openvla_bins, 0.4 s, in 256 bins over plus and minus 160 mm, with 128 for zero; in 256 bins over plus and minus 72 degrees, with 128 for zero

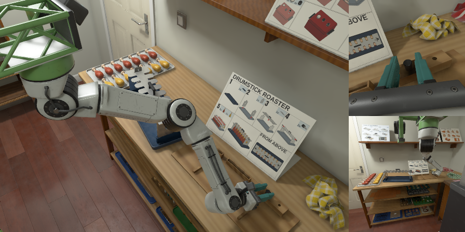R 353 289 1077, 90 -5 43, 36 64 -68, 33. Base. Camera 1905, 0 -73 -68

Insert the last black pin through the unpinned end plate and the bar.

128 128 128 128 128 128 25 128 128 128
